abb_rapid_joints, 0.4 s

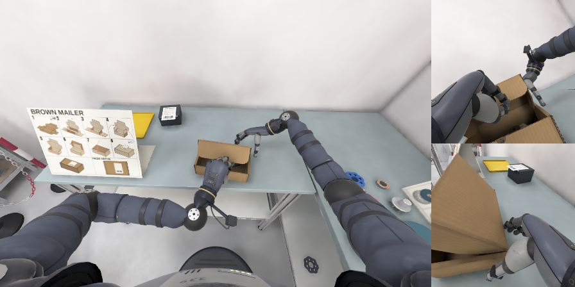R joints 45 25 -33 65 83 -80 -27, 575 -128 917, -40 30 -87, 61 79 0, 91, tips 15 -6 125, 21 100 126, 4 100 125, -13 101 121, -28 100 104. L joints 40 30 -96 121 -58 -69 104, 440 -48 989, 71 -45 -54, -55 11 -83, 0, tips 12 -39 123, 19 -49 125, 6 -44 68, -10 -41 61, -22 -40 55. Torso joints 759. Base. Head 1 49. Camera 128 2 1467, 65 2 -76, 2 -100 0
T_ROB_R: MoveAbsJ [45.1,24.7,-33.4,65.2,83.1,-80.4,-26.7], vmax, fine, tool0;
T_ROB_R: g_MoveTo 91.5;
T_ROB_R: Set_thumb [15.1,-6.4,124.7];
T_ROB_R: Set_index [20.9,100.0,125.6];
T_ROB_R: Set_middle [4.1,100.1,125.4];
T_ROB_R: Set_ring [-12.7,101.0,121.4];
T_ROB_R: Set_little [-27.7,100.2,104.4];
T_ROB_L: MoveAbsJ [40.5,30.2,-95.5,120.9,-57.6,-69.1,104.3], vmax, fine, tool0;
T_ROB_L: g_MoveTo 0.0;
T_ROB_L: Set_thumb [12.4,-38.8,123.0];
T_ROB_L: Set_index [18.6,-48.6,124.8];
T_ROB_L: Set_middle [6.5,-43.6,68.5];
T_ROB_L: Set_ring [-10.1,-40.8,60.8];
T_ROB_L: Set_little [-21.6,-40.4,55.0];
Set_torso [759.2];
Set_base [0.0,0.0,0.0];
Set_head [1.4,49.1];

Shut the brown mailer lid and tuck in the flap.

T_ROB_R: MoveAbsJ [45.1,24.7,-33.5,65.2,83.1,-80.5,-26.8], vmax, fine, tool0;
T_ROB_R: g_MoveTo 90.9;
T_ROB_R: Set_thumb [15.1,-6.9,124.4];
T_ROB_R: Set_index [21.7,98.8,125.4];
T_ROB_R: Set_middle [4.2,100.2,125.4];
T_ROB_R: Set_little [-27.7,100.6,104.9];
T_ROB_L: MoveAbsJ [41.2,30.7,-93.5,126.4,-47.3,-70.8,98.2], vmax, fine, tool0;
T_ROB_L: Set_thumb [13.4,-38.8,123.0];
T_ROB_L: Set_index [19.6,-54.6,125.8];
T_ROB_L: Set_middle [6.5,-43.6,70.5];
T_ROB_L: Set_ring [-10.5,-41.1,61.2];
T_ROB_L: Set_little [-21.6,-39.3,56.0];
